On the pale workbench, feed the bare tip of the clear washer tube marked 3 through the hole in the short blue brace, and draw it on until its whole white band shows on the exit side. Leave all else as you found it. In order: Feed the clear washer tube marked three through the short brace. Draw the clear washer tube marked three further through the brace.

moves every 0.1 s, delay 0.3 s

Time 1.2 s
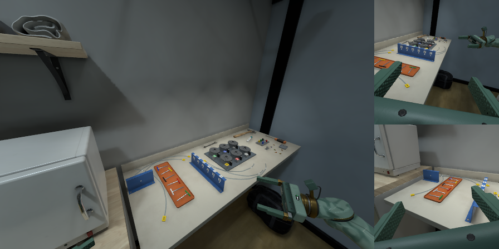C522 R568605341410507543541480589110e620596245 L454599285570508571570508429110e391602178 E480521

hold
B501498500
B504494498
B507488496
B511482495
B515476494
B518469492
B521464490
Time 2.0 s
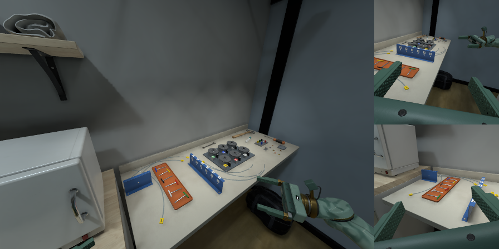C522 R569605341410507543541480589110e620597245 L454599285570508571570508429110e391602177 E480521

B524459488
B527454487
B530449486
B532446486
B534443485
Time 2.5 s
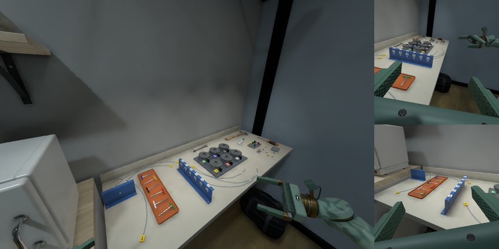C522 R568605341410507543541480589110e620597245 L454599285570508571570509429110e391602178 E480521

B535441484
B536439483
B537437482
B537436482
B537436483
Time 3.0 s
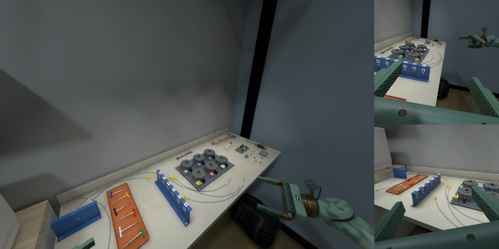C522 R568605341410507543541480589110e618596243 L454599285570508571570509429110e389602174 E480521

B537437483
B536439483
B535440483
B534443484
B532446486
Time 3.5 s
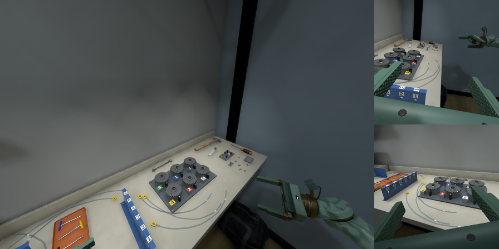C522 R568605341410507543541480589110e620596245 L454599285570508571570509429110e391602178 E480521

B530449487
B527453487
B525458488
B521465490
B518469492
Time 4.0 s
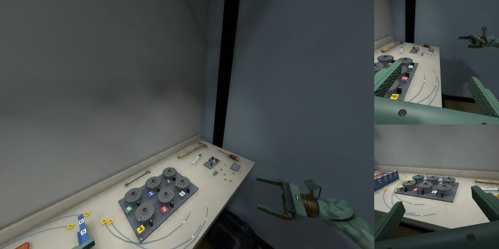C522 R568605341410507543541480589110e618596243 L454599285570508571570509429110e389602175 E480521

B515475493
B512481495
B508488496
B503494498
hold
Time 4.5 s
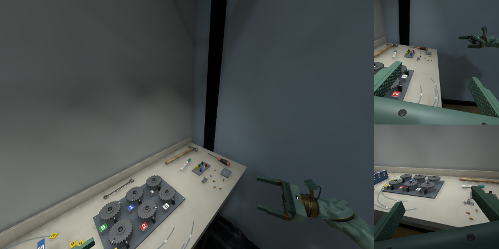C522 R568605341410507543541480589110e619596244 L454599285570508571570509429110e390602176 E480521

hold
hold
hold
hold
hold
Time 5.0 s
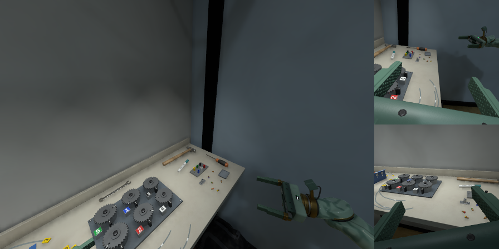C522 R568605341410507543541480589110e620596245 L454599285570508571570509429110e391602178 E480521

E503501
R500500500 E519504
E547510
E580516
E611523
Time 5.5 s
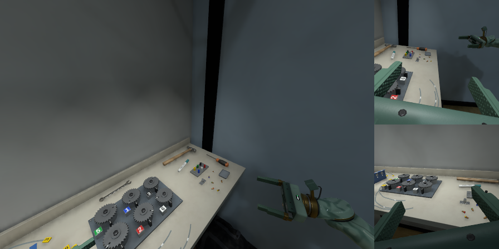C522 R569605341410507543541480589110e620596245 L454599285570508571570509429110e391602178 E480521

E635528
E649531
E652531
E643530
E624526
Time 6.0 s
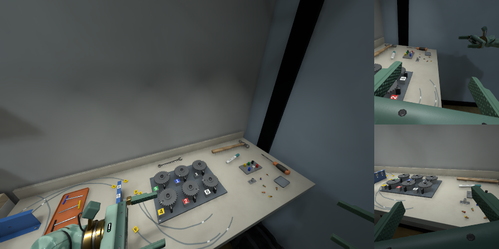C528 R615603294442507581579480558110e614594185 L488596300596508528527509404110e381599237 E509527

E595520
E559512
hold
hold
hold
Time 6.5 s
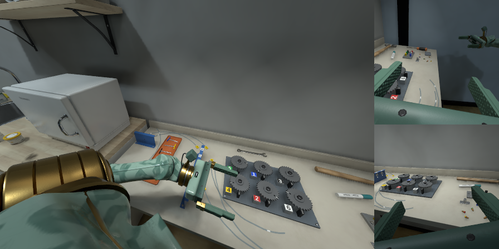C535 R632600212503507600598480499110e566591125 L534593294593508465464509407110e411596307 E546535

hold
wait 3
Le500495506
Le499489512
L500499500500500500460e500487514
L501501506498497500460e499492507
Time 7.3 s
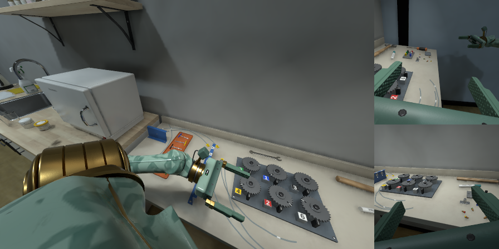C536 R630599198513507599597480489110e555591119 L541593290589508455455509411110e420596316 E552536

L503503515495494500460
L505503526492489499460
L506504533491485499463
L506503539491482499500
L505502542491481498500
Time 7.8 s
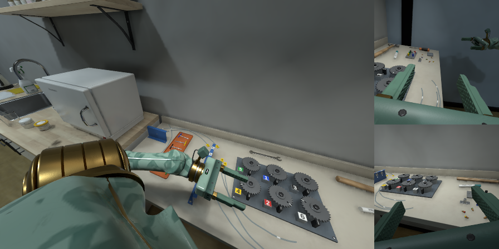C536 R630599198513507599597480489110e555591119 L541593293591507459459506409059e419592320 E552536

L504501543491481497500
L502500543492480497500
L500499544493479497500
L497498546494479498500
L495498545494479498500
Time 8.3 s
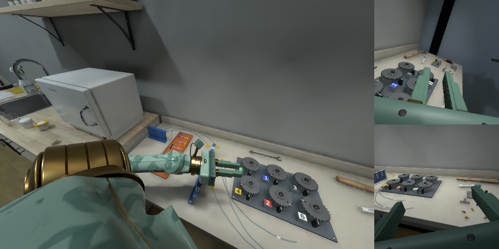C536 R630599198513507599597480489110e555591119 L544595313599499488488490401022e417594316 E552536

L493498545494479498500
L491498544494479497500
L490497543495479497500
L488497543495479497500
L486497542494479498500
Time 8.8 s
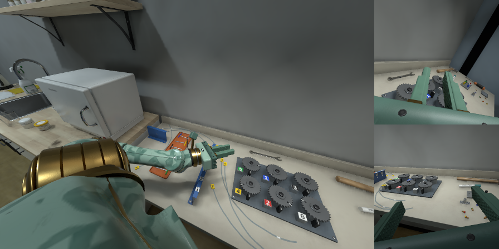C536 R630599198513507599597480489110e555591119 L543594337597496526524479405022e418585326 E552536

L485497541494479497500
L483497540494479497500
L481498539494479497500
L480498538493479497500
L479499537493479497500
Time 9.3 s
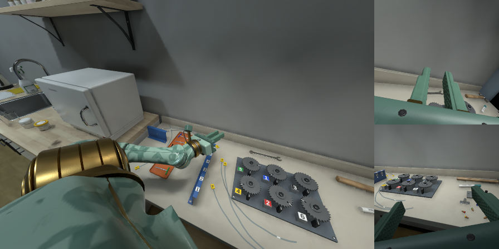C536 R630599198513507599597480489110e555591119 L537593359580496559555468423022e420588325 E552536

L479499536493480497500
L478500535493479497500
L477500533492480497500
L477501532492480496500
L477501531492480496500
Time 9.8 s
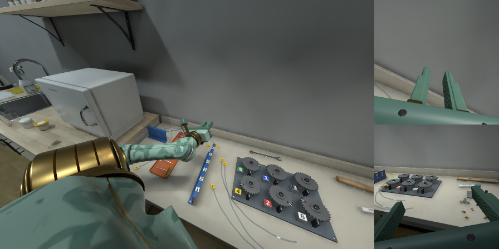C536 R630599198513507599597480489110e555591119 L526593379553501585577457452022e425593324 E552536

L477503530491480495500
L477503529491481495500e520505506
L477503528491481495500e520503508
L477503527491481495500e522503508
L478504525490482494500e523502508
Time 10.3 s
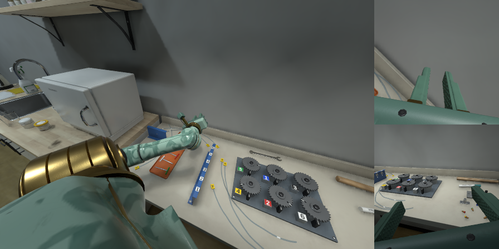C536 R630599198513507599597480489110e555591119 L514594396521512597584448488022e434598324 E552536

L479505524490482494500e523499509
L479505523490482494500
L479505522490482494500
L479505521490482494500
L480505520490483494500
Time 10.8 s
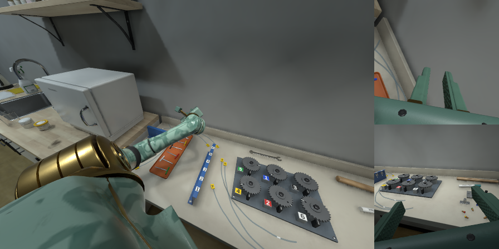C536 R630599198513507599597480489110e555590119 L503596411490529595576441526022e445599329 E552536

L480506519490483494500
L480506517489483494500e521484515
L480506515489483494500e520481516
L481505513489483494500e520480515
L481506511488484495500
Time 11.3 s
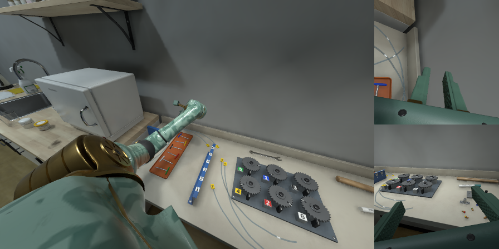C536 R630599198513507599597480489110e555591119 L492599422465547581556442559022e457596335 E552536

L481506509487484495500
L482506505487485495500
L483505502487485496500
L485505499488488497500
L488504497489490498500
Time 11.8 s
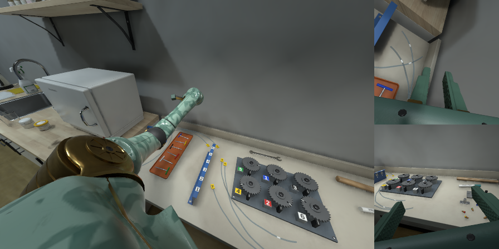C536 R630599198513507599597480489110e555591119 L481602429449567554528453584022e468585342 E552536

L491503496491493498500
L494501496494496499500
L496500498497498500500
L498500499499499500500
hold
